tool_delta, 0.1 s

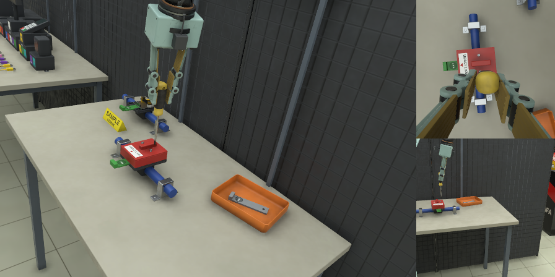R -78 359 901, -8 98 18, 89 -1 46, 32. Base. Camera 651, 7 47 88, 99 -16 0

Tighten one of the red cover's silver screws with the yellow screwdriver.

R502492510500500500491 B500500500
